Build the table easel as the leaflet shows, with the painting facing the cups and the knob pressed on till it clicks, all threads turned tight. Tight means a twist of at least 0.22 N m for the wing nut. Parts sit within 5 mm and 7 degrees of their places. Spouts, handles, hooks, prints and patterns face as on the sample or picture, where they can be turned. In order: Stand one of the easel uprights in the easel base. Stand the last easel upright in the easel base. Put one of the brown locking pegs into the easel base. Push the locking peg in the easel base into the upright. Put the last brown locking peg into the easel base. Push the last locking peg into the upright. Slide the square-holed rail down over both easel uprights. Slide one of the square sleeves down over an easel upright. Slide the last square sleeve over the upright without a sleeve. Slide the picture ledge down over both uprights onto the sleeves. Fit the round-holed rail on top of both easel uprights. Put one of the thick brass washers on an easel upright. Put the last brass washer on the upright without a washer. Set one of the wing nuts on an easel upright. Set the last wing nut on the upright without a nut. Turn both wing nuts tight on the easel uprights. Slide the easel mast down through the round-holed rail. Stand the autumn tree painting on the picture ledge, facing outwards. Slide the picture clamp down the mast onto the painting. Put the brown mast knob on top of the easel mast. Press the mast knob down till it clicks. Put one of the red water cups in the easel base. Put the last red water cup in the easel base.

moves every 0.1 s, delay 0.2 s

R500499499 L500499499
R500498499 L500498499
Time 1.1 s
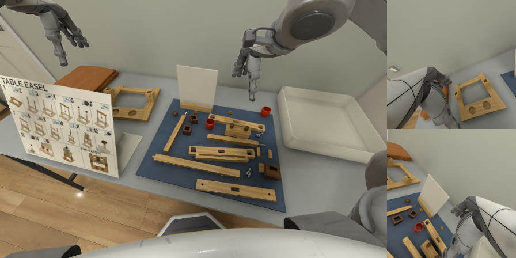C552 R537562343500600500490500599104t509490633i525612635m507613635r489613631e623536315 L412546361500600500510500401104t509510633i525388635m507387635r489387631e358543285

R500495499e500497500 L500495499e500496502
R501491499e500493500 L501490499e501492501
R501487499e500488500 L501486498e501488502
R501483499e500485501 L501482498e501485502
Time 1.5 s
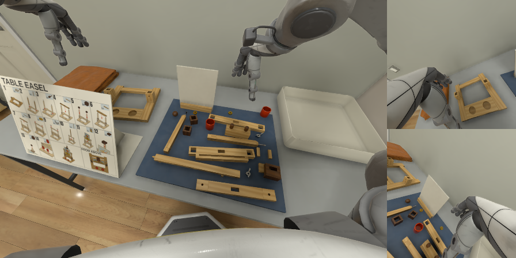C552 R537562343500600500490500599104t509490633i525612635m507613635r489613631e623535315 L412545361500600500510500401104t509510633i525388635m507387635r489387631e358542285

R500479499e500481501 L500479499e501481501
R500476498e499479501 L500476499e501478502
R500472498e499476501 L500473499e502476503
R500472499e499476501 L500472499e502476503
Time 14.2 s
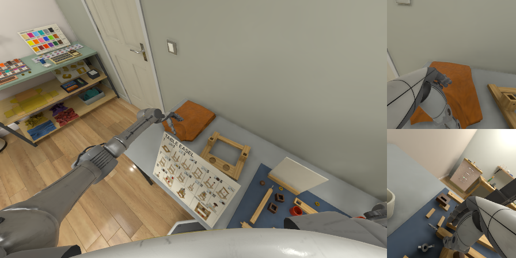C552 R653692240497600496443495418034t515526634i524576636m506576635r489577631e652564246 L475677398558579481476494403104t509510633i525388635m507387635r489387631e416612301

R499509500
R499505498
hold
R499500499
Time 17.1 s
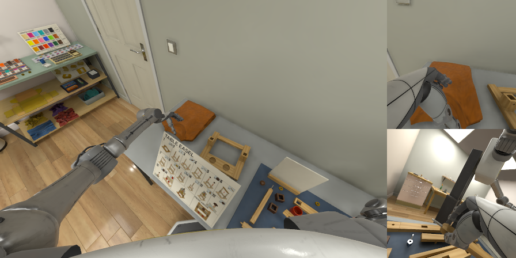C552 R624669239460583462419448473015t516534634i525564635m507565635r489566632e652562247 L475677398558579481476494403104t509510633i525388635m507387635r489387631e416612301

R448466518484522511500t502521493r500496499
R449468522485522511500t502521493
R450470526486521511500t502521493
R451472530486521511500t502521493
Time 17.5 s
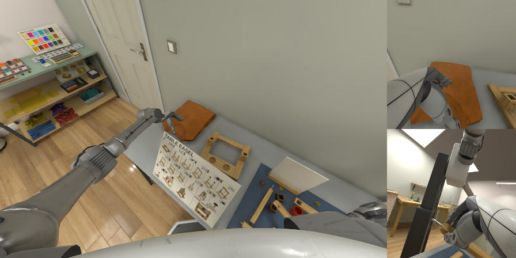C552 R602654246437567460424436512015t516534634i525564635m507565635r489566632e653557246 L475676398558579481476494403104t509510633i525388635m507387635r489387631e416612301

R452473535487521511500t502521493
R455476538487520510500t502521493
R457479541488519510500t502521493
R459481545488519511500t502521493
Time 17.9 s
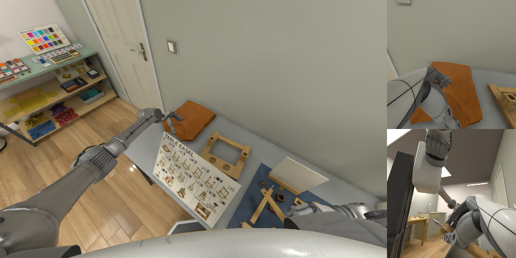C552 R581642260418549470443431545015t516534634i525564635m507565635r489565632e653557246 L475677398558579481476494403104t509510633i525388635m507387635r489387631e416612301

R461483548488518511500t502521493
R464485551489517511500t502521493e497520507
R466488553490517510500t502521493r500496498
R468490556490516510500t502521493
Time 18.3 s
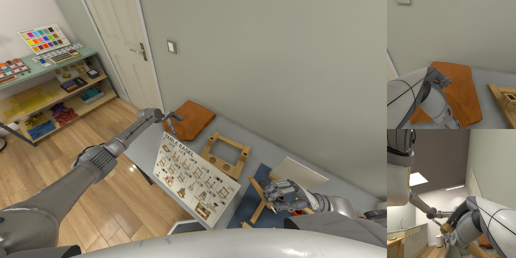C552 R565634280406531485467435569015t516533634i525564635m507565635r489565632e653562246 L475676398558579481476494403104t509510633i525388635m507387635r489387631e416612301

R471492557490515510500t502521493
R474494558490515510500t502521493r500497499
R476497559490515510500t502521493
R478498560490514510500t502521493
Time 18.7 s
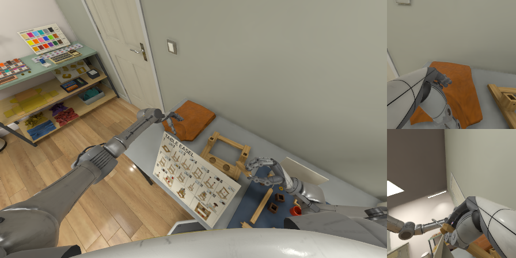C552 R551630308401513504496445583015t516533634i525564635m507565635r489565631e649578251 L475677398558579481476494403104t509510633i525388635m507387635r489387631e416612301

R480500561490513510500t502521493e482537518
R482502562490513509500t502521493e480536521
R484504563489513510500t502521493e477537521
R486506562488513510500t502521493e474536521
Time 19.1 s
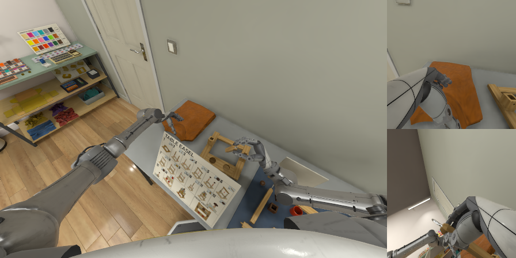C552 R543630335402500521519459589015t516533634i525564635m507565635r489565631e642593258 L475677398558579481476494403104t509510633i525388635m507387635r489387631e416612301

R487508562488513510500t502521493e471534523
R489509561487514511500t502521493e469532524
R491512556485516512500t502521493e469528523
R493513547484516512500t502521493e472523522
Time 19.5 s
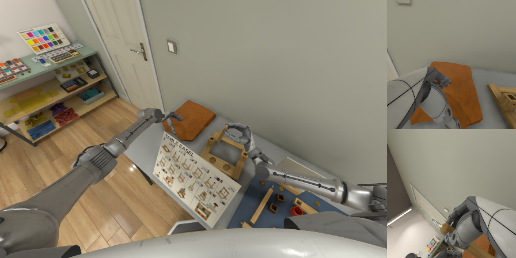C552 R539633362408489539540480589015t516533634i525564635m507565635r489565631e631607267 L475677398558579481476494403104t509510633i525388635m507387635r489387631e416612301

R495510529486513509500t502521493
R497506512490510505500t502521493m499494497
R498502502495505502500t502521493
Rt502521493
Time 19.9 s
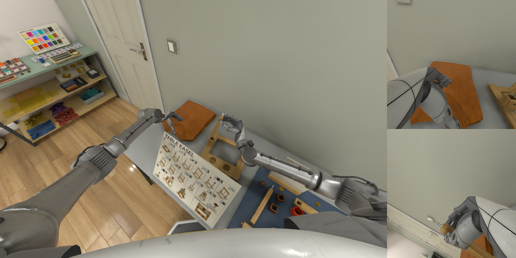C552 R538637376418485556556502583015t516533634i525564635m507565635r489565631e623613272 L476677397558579481476494403104t509510633i525388635m507387635r489387631e416612300

Rt502521493
Rt502521493
Rt502521493
R500503501499501499500t502521493
R500507502498501498500t502521493
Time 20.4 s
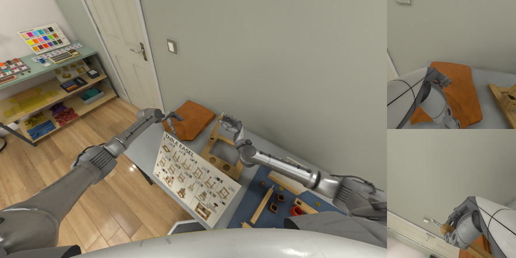C552 R538638376420486558558505581015t516533634i525564635m506565635r489565631e622614273 L475677397558579481476494403104t509510633i525388635m507387635r489387631e416612301

R499508502t502521493
R499506500t502521493
R499503498t502521493i498488496
R500500496499500500500t502521493
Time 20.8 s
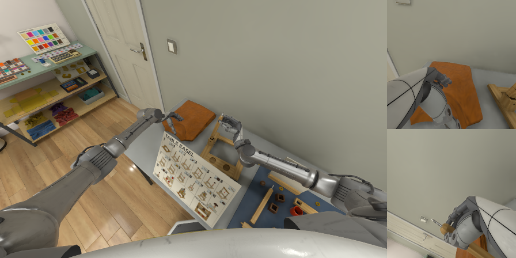C552 R538641378420489559559505581015t516533634i525564635m506565635r489565631e622614273 L475677397558579481476494403104t509510633i525388635m507387635r489387631e416612301

R500499495t502521493
R500499496t502521493
R498499502496499499500t502522493
R496500509492499498500t502522493
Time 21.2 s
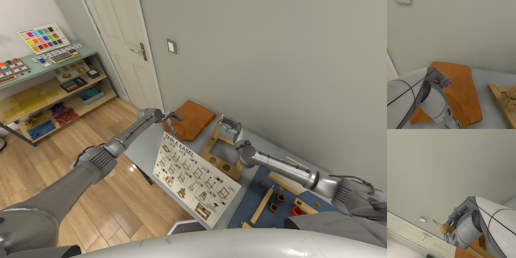C552 R538642377420489559559506580015t516533634i525564635m506565635r489565631e622614273 L475677397558579481476494403104t509510633i525388635m507387635r489387631e416612301

R495503515490499497500t502522493
R495507517489499497500t502522493
R495509514490499497500t502521493
R496507510493499497500t501521493
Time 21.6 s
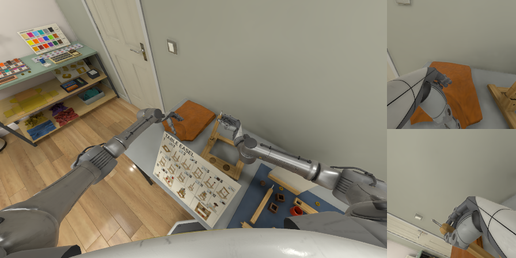C552 R537642382420497559559513580015t516533634i525564635m506565635r489566631e623610279 L475677398558579481476494403104t509510633i525388635m507387635r489387631e416612301

R498504504496499498500t501521493
Rt501521493i498488495r500498499
Rt501521493
Rt501521493
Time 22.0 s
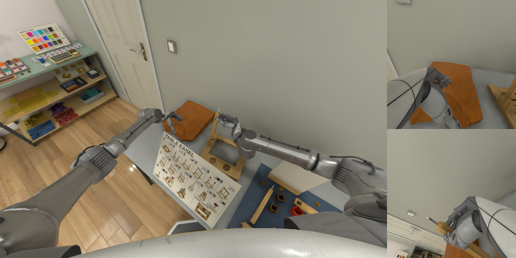C552 R536645385419504558558518580015t516534634i525564635m506565635r489564631e623605285 L475677397558579481476494403104t509510633i525388635m507387635r489387631e416612301

Rt501521493
R499500498501501500500t501521493r500499500
R500498496502501500500t501521493
R501496493504500501500t501521493
R502493491506500502500t501521493
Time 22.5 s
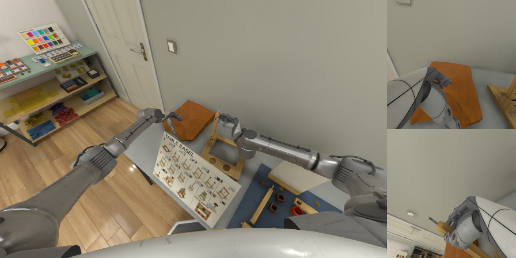C552 R536644385419504559558518579015t516534634i525564635m506565635r489565631e623606285 L475677397558579481476494403104t509510633i525388635m507387635r489387631e416612301

R503490489508501502500t501521493
R503489488509501502500t501521493
R503490489508501502500t501521493
R502492491507501502500t501521493
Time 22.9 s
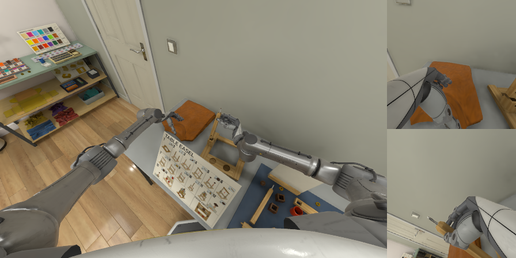C552 R537641381419497559559512580015t516534634i525564635m506565635r489565631e623610278 L475677397558579481476494403104t509510633i525388635m507387635r489387631e416612301

R501494494506500502500t501521493
R500496495t501521493
Rt501521493
R500498498501501500500t501521493
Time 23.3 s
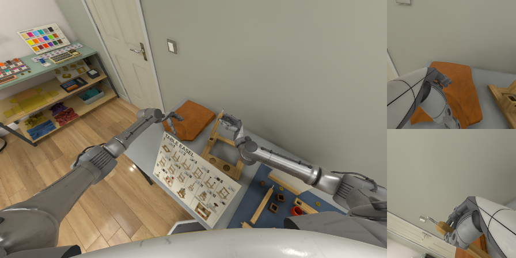C552 R538639378420490559558506581015t516533634i525564635m506565635r489565631e623613274 L475677397558579481476494403104t509510633i525388635m507387635r489387631e416612301

Rt501521493
R499499499t501521493
R499499499500499500500t501521493
R500501499500497500500t501521493
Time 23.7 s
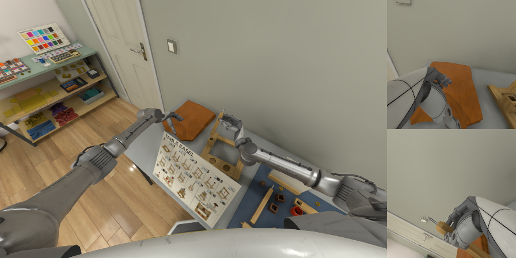C552 R538638378420489559559505581015t516533634i525564635m506565635r489565631e623613273 L475677397558579481476494403104t509510633i525388635m507387635r489387631e416612301

R500504499501494499500t501521493
R500506499501493498500t501521493
R501506499500493498500t501521493
Rt501521493
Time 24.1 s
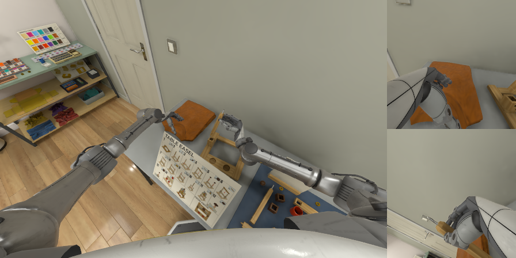C552 R538639378418489556555505583015t516533634i525564635m506565635r489565631e623613273 L475677397558579481476494403104t509510633i525388635m507387635r489387631e416612301

Rt500521493
R498499499t500521493
Rt500521493
Rt500521493
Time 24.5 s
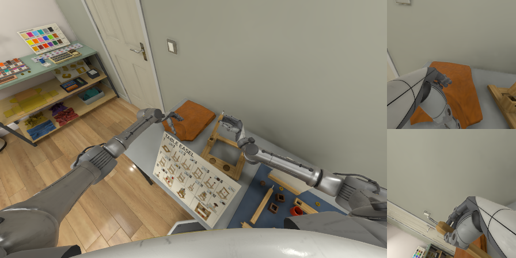C552 R538641378414491550550504586015t516533634i525564635m506565635r489565631e624612273 L475677397558579481476494403104t509510633i525388635m507387635r489387631e416612301

R497503497t500521493
R496506495t500521493
R496507494t500521493
R497506496t500522493
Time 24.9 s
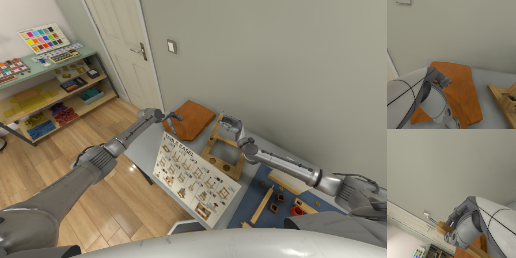C552 R538642378414491550550504586015t516533634i525564635m506565635r489565631e623613273 L475677397558579481476494403104t509510633i525388635m507387635r489387631e416612301

R499503496t500522493
R500501496t500521493
R500500496t500521493
R500499497499499500500t500521493
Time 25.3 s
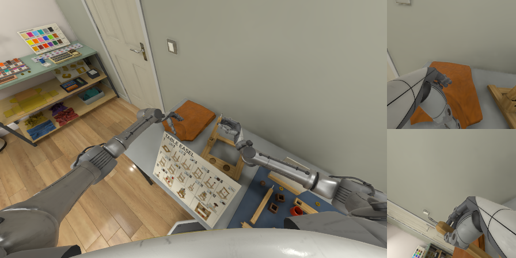C552 R537645376414491550550504586015t516534634i525564635m506565635r489565631e622615272 L475677397558579481476494403104t509510633i525388635m507387635r489387631e416612301

R498500502496499499500t500521493
R496501509492500498500t500521493
R494503513490499497500t500521493m500494498
R493506515489499496500t500521493i498487496
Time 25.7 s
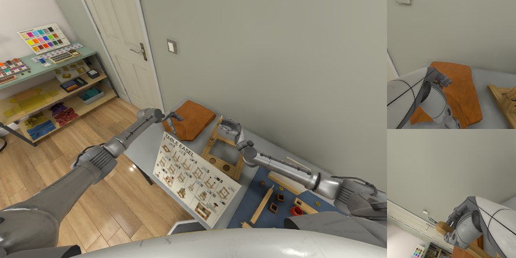C552 R537645376414492550550505587015t516534634i525564635m506565635r489565631e623614273 L475677398558579481476494403104t509510633i525388635m507387635r489387631e416612301

R494508513490499496500t500521493
R496507509493499497500t500521492i497487495
R497505503496499499500t500521493
Rt500520493m500493497
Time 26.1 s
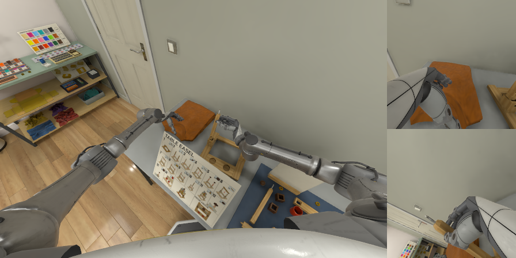C552 R535647383413503550550516585015t516534634i525564636m506566635r489565631e624605284 L475677398558579481476494403104t509510633i525388635m507387635r489387631e416612301

R499502498499500499500t499520493
Rt499520493
Rt499520493
Rt499520493
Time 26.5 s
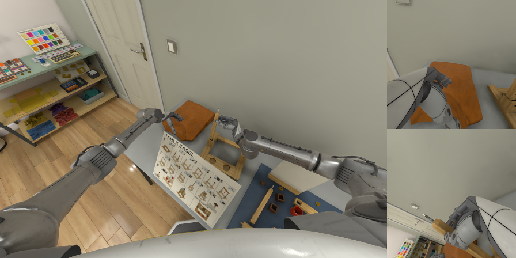C552 R535647384413505549549518585015t516534634i524565635m507566635r489564631e624604285 L475677398558579481476494403104t509510633i525388635m507387635r489387631e416612301

R500501497500500500500t499520493
R500500496502500500500t499520493
R501498494504500501500t499520493i499487495
R502495491506500502500t499520493
R503491489508501502500t499521493
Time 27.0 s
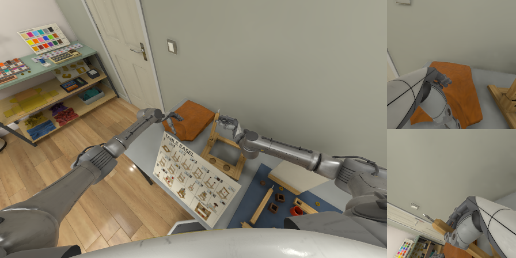C552 R535647383413504549549517585015t516534634i524564635m507565635r489564631e624605284 L475677398558579481476494403104t509510633i525388635m507387635r489387631e416612301

R503489488509501503500t499521493
R503490490508501503500t499521493
R502492491507501502500t499521493
R501494494505501502500t499521493
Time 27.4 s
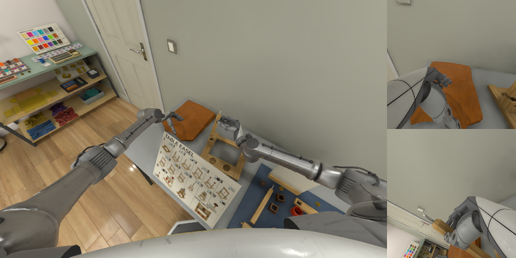C552 R536644379413497550549510586015t516534634i524564635m507565635r489564631e624610277 L475677397558579481476494403104t509510633i525388635m507387635r489387631e416612301

R500496496503500501500t499521493
Rt499521493
R499498498501500500500t499521493
R499498499t498521493
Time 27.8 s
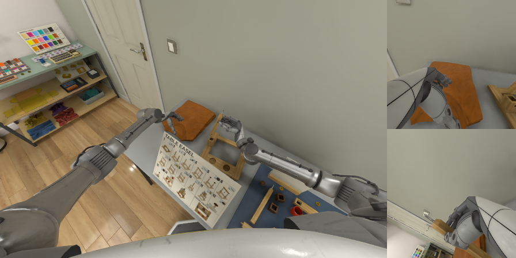C552 R537642377414491550550504587015t516534634i524564635m507565635r489564631e623613272 L475677397558579481476494403104t509510633i525388635m507387635r489387631e416612301

Rt498521493
R499499499t498521493
R499503498498503500500t498521493
R499507498495505499500t498521493
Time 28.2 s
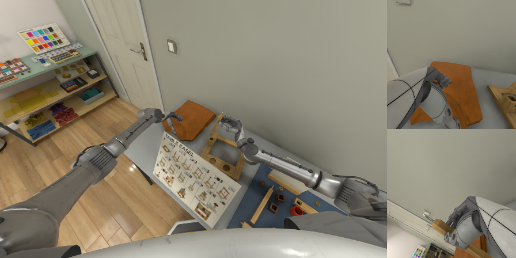C552 R537641377414491550550504587015t516534634i524564635m507565635r489564631e623613272 L475677397558579481476494403104t509510633i525388635m507387635r489387631e416612301

R499505498t498521493
Rt498521493
Rt498521493
Rt498521493
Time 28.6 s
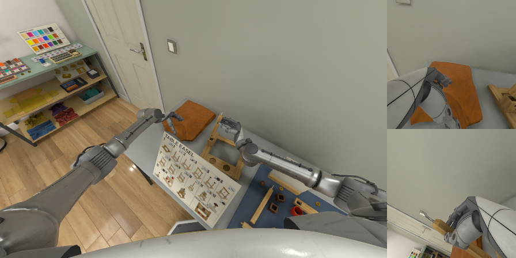C552 R537644377416494554554507584015t516534634i524564635m507565635r489564631e623613273 L475677397558579481476494403104t509510633i525388635m507387635r489387631e416612301

R499500499t498521493r501500500
R499504498t498521493
R499507497499500499500t498521493
R499508497t498521493
R498506497t498521493
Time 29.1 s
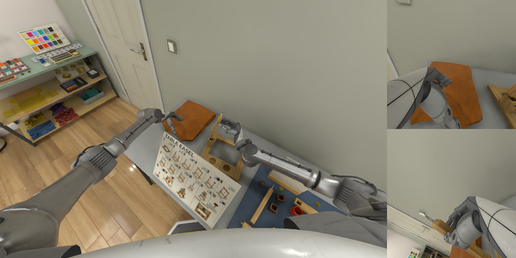C552 R537646376416495554554508584015t516534634i524564635m507566635r490565631e623614272 L475677397558579481476494403104t509510633i525388635m507387635r489387631e416612301

R499503496t498521493
R500500496t498521493
R500500495t498521493
Rt498521493
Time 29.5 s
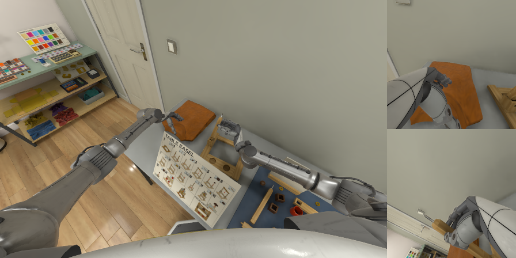C552 R537647376416495554554508584015t516534634i524564635m507566635r490565631e622615272 L475677398558579481476494403104t509510633i525388635m507387635r489387631e416612301

R498500502496500499500t498521493
R496501508492499498500t498521493
R494504512490499497500t498521493m500492496
R494507514489499496500t498521493
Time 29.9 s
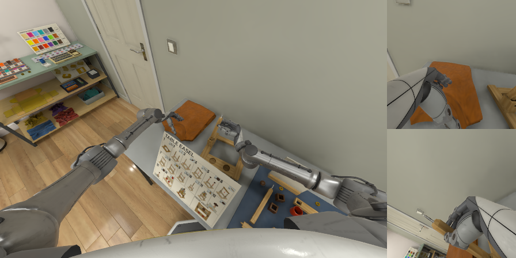C552 R537647377416499554554511584015t516534634i524564635m507566635r490565631e623612275 L475676398558579481476494403104t509510633i525388635m507387635r489387631e416612301

R495508512490499497500t498521493
R496506509493499498500t498521493
R497505503496499498500t498521493
Rt498521493
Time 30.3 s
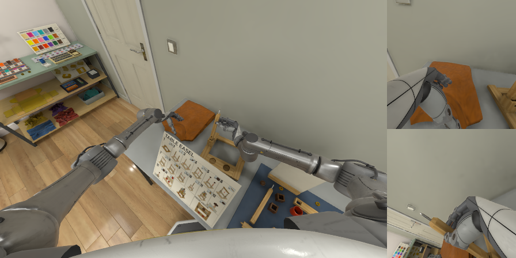C552 R535650382416507553553519582015t516534634i524564635m508565635r490565631e624606283 L475677398558579481476494403104t509510633i525388635m507387635r489387631e416612301

Rt498521493
Rt498521493m499493497r499498499
Rt498521493i499488496
R499500499t498521493
R499497499t498521493
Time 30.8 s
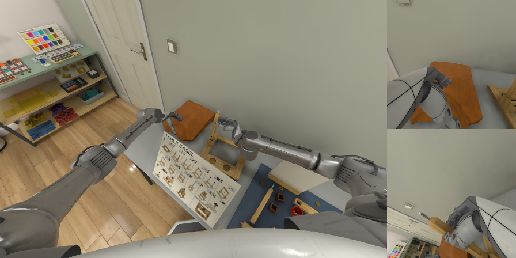C552 R535650383415509552553520582015t516534634i524564635m507565635r489564630e624604286 L475677398558579481476494403104t509510633i525388635m507387635r489387631e416612301

R500496497501500501500t498521493
R501495494504500501500t498521493
R502496488507500502500t498521493r500499500
R503498485509500503500t498521493
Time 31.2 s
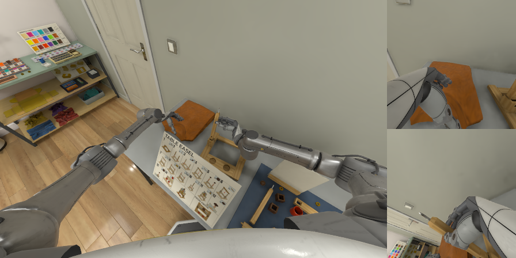C552 R535649382415509552553520582015t516534634i525564635m507566635r489564630e624604285 L475677397558579481476494403104t509510633i525388635m507387635r489387631e416612301

R503499487508500503500t498521493
R502499491506500502500t498521493
Rt498521493
Rt498521493
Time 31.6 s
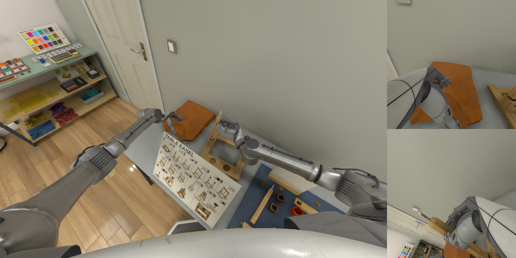C552 R537648378415500553552512584015t516534634i525564635m507566635r489564631e623612275 L475676397558579481476494403104t509510633i525388635m507387635r489387631e416612301

Rt498521493
Rt498521493
Rt498521493r500498500
R499500498500500501500t498521493
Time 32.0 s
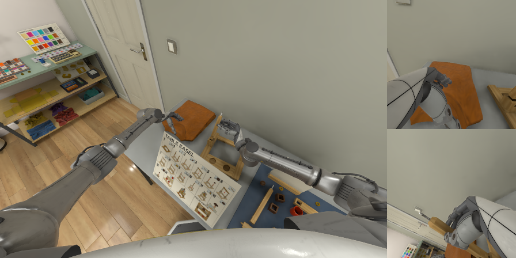C552 R537648377415499553552512584015t516534634i525564635m507566635r489564631e623613274 L476677397558579481476494403104t509510633i525388635m507387635r489387631e416612301

R498502498t498521493
R498502497t498521493r500497499
R499501497t498521493
R500501497t498521493
